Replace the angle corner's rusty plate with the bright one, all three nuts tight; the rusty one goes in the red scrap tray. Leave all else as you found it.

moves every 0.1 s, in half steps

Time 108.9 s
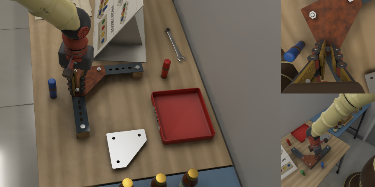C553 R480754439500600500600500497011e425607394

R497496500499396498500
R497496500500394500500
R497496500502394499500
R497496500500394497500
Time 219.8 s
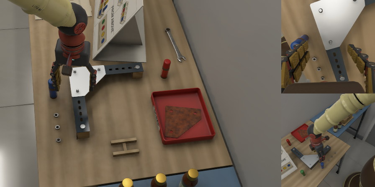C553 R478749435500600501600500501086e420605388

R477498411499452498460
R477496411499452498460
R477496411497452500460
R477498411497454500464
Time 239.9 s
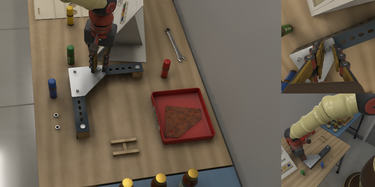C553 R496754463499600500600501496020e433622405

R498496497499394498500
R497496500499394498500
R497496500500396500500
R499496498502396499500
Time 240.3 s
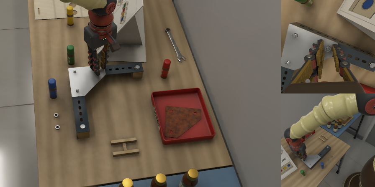C553 R496754463499600500573501569020e433622405

R498496497502396499500
R496496498500402500480
R497496500499434498500
R499496498499468498500
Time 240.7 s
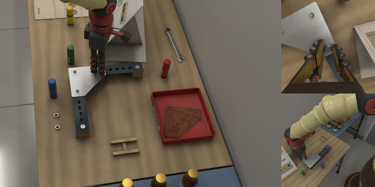C553 R496754463500600500514500599020e433622405

hold
hold
hold
R497496500
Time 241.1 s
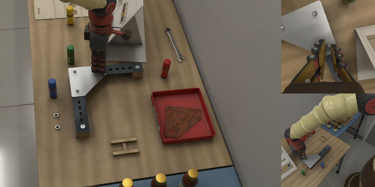C553 R496754463500600499510501600013e433622405

hold
hold
R497496500503544500500
R497496500503588500500
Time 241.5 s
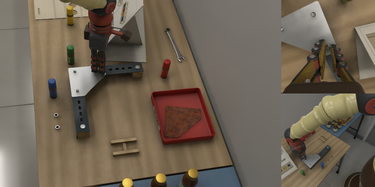C553 R496754463500600500523500597012e433622405

R497496500500604500500
R497496500500606500500
R497496500501606502500
R497496500501606502500
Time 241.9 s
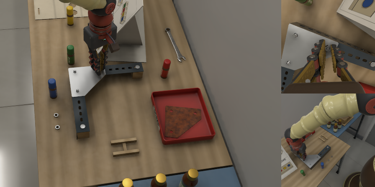C553 R496754463500600500580500560012e433622405

R498496501500606500500
R498496501500606500500
R498496501503606500500
R498496501503606500500
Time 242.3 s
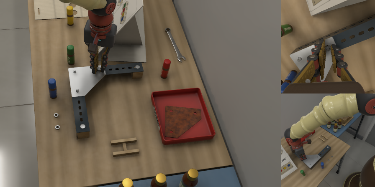C553 R496755463500600500597500474012e433622405

R498496501500606500500
R498496501500606500500
R498496501502606499500
R500496500502606499500
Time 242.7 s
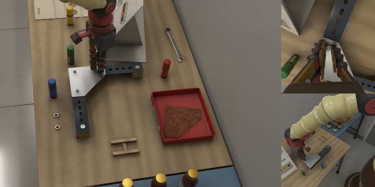C553 R496755463500600499548500412012e433622405

R500496500502606499500
R500496500502606499500
R500496500502606499500
R500496500502606499500
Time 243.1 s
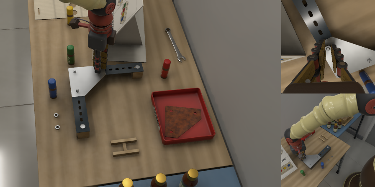C553 R496755463500600500470499404012e433622405

R500496500502606499500
R500496500500606500500
R499496498500606500500
R499496498502606499500
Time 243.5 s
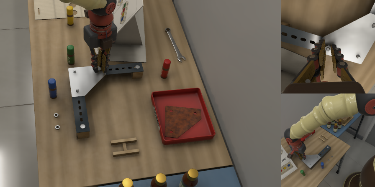C553 R496755463500600499411499455012e433623406

R499496498502606499500
R499496498500606500500
R499496498500606500500
R499496498500600500510
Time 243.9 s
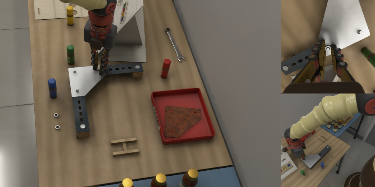C553 R496755463500600500403500524012e433622405

R499496498502562499507
hold
R497496500500502500500
hold
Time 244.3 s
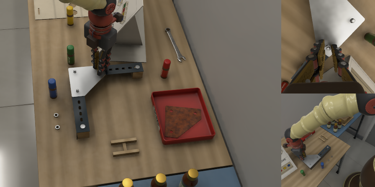C553 R496755463500600500419500558019e433622405

hold
R498496497500492500500
R498496497500456500500
R498496497500416500500
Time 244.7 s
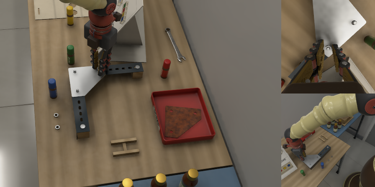C553 R496755463500600500415500552019e433622405

R497496500502398499500
R497496500502396499500
R498496497499396498500
R498496497499396498500
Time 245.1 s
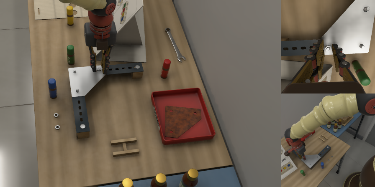C553 R496755463500600500405500470019e433622405

R497496500500394500500
R497496500500394500500
R499496498500396500500
R498496497500396500500
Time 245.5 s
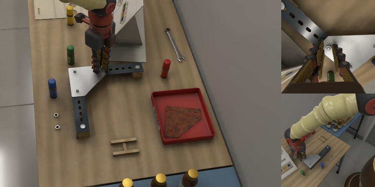C553 R496755463500600500455500411019e433622405

R498496497500396500500
R497496500500396500500
R497496500502394499500
R499496498502394499500
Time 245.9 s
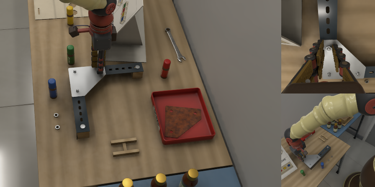C553 R496755463500600500533500406019e433622405

R498496497499396498500
R499496498499396498500
R497496500500396500500
R497496500500396500500
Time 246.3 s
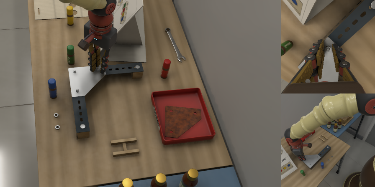C553 R496755463500600500590500457019e433622405

R498496497500394500500
R498496497502394499500
R499496498502396499500
R497496500499396498500
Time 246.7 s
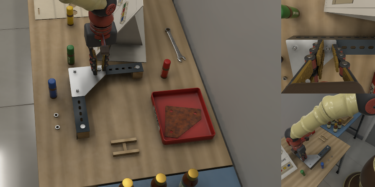C553 R496755463499600500594500535019e433622405

R497496500499394498500
R497496500502394499500
R498496497502396499500
R498496497499402498481
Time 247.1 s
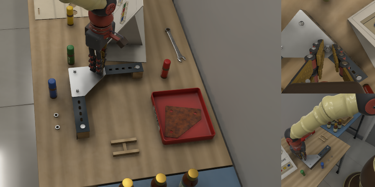C553 R496755463500600500540500592019e433622405

R499496498499434498500
R497496500500470500500
hold
R499496498500498500500
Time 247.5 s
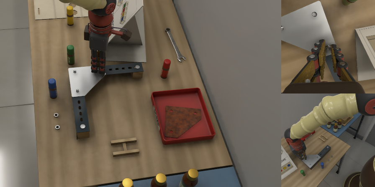C553 R496755463500600499510501600012e433623405

hold
R499496498502500499500
hold
hold
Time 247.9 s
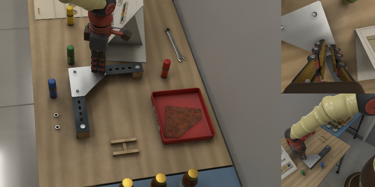C553 R496755463500600500509500600011e433622405

R499496498500544500500
R499496498500590500500
R499496498500606500500
R497494500500606500500
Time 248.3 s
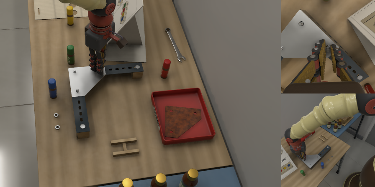C553 R496755463500600500550500586011e433622405

R497494500500606500500
R497494500501606502500
R497494500501604502500
R497494500501606502500
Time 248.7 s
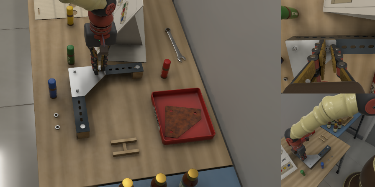C553 R496755463500600500597500524011e433622405

R497494500500606500500
R497494500500606500500
R497494500501606502500
R497494500501606502500
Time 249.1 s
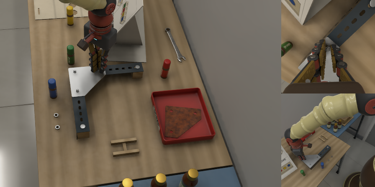C553 R496755463500600500579500438011e433623405

R497494500500606500500
R497494500502606499500
R498494501503606500500
R498494501503606500500
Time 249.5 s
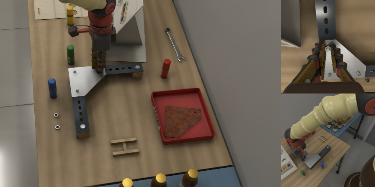C553 R496755463500600499520499402011e433623405

R498494501503606500500
R498494501502606499500
R498494501500606500500
R498494501503606500500
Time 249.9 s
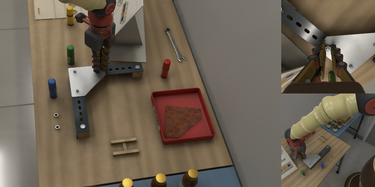C553 R496755463500600499443499418011e433623406

R498494501503606500500
R500494500502606499500
R500494500500606500500
R500494500500606500500
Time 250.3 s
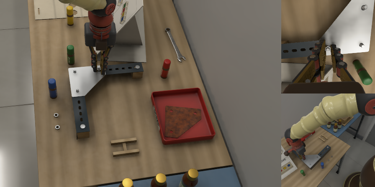C553 R496755463499600500400499494011e433623405

R500494500502606499500
R500494500502598499510
R500494500502560499509
R500494500500522500500
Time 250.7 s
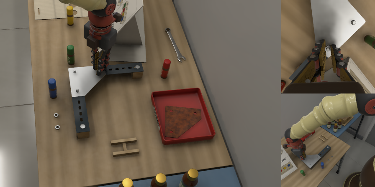C553 R496755463499600500416500555011e433623405

hold
hold
hold
R495498496502492499500
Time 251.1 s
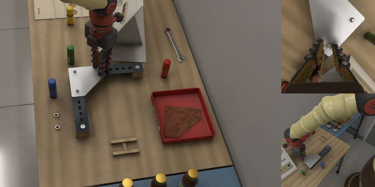C553 R496755463499600500419500558020e433623406

R496496495502454499500
R498496497500416500500
R499496498499398498500
R497498500499394498500
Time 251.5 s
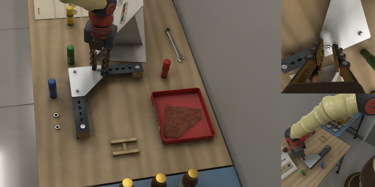C553 R496755463500600500400500509020e433623405

R497496500500396500500
R499496498500396500500
R498496497500394500500
R496496498500394500500
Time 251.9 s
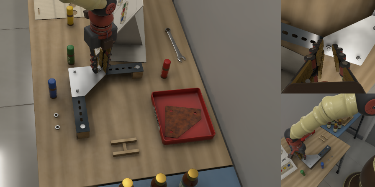C553 R496755463500600500418500443020e433623405

R497496500502396499500
R499496498502396499500
R498496497500396500500
R499496498499396498500
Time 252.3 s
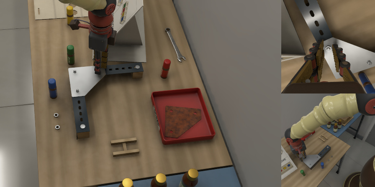C553 R496755463500600500493500400020e433622405

R499496498499394498500
R497496500500394500500
R497496500500396500500
R498496497500396500500
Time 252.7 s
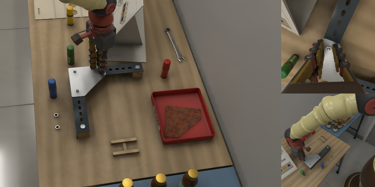C553 R496755463500600500559500419020e433623405

R498496497500396500500
R499496498502396499500
R497496500502394499500
R496496498499394498500
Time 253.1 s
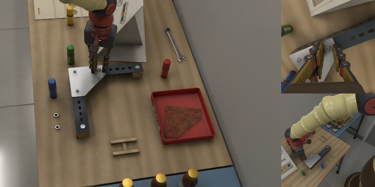C553 R496755463499600500599501486020e433623405

R498496497499396498500
R499496498500396500500
R499496498502396499500
R497496500502396499500
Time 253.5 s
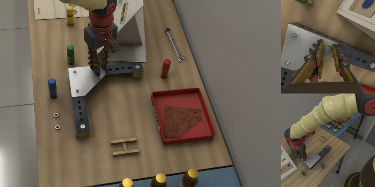C553 R496755463500600500573500568020e433623405

R496496498499394498500
R497496500499400498480
R497496500500434500500
R499496498500470500500
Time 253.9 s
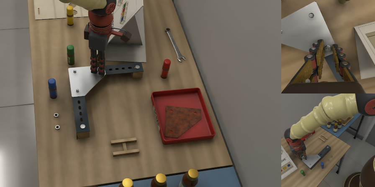C553 R496755463500600500514500599020e433623405

hold
R498496497502498499500
hold
hold
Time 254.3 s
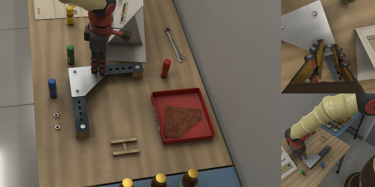C553 R496755463500600500509500600020e433622405

hold
hold
R497496500500500500500
hold
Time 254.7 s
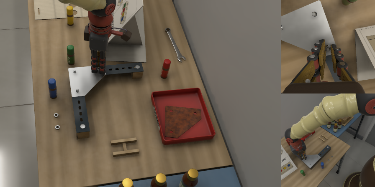C553 R496755463500600500509500600012e433623405

hold
R499496498500544500500
R499496498500586500500
R499496498500600500500
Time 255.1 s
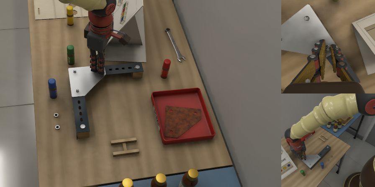C553 R496755463500600500540500591011e433623405

R497496500500602500500
R497496500500602500500
R497494500501602502500
R497494500501602502500
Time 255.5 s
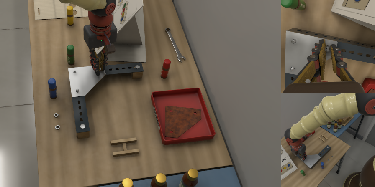C553 R496755463500600500593500537011e433623405

R497494500500602500500
R497494500500602500500
R497494500501602502500
R497494500503602500500
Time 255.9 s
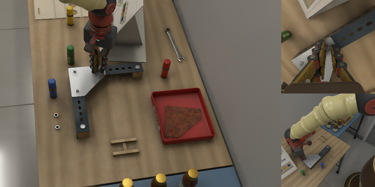C553 R496755463500600499592500461011e433623405

R497494500502602499500
R497494500500602500500
R498494501501602502500
R498494501503602500500
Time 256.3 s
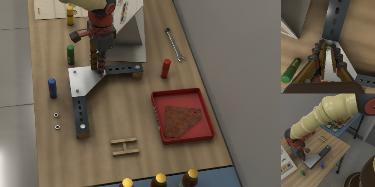C553 R496755463500600499539499408011e433623405

R498494501502602499500
R498494501502602499500
R498494501503602500500
R498494501503602500500
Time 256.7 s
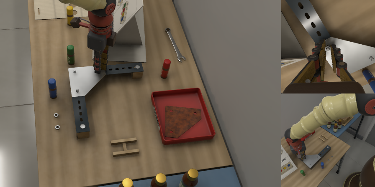C553 R496755463500600499463499407011e433623405

R500494500502602499500
R500494500502602499500
R500494500502596499500
R500494500502562499500
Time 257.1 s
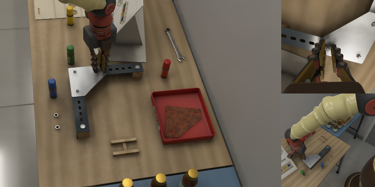C553 R495755463500600500410500457012e433623405

hold
hold
R502494499500502500500
hold
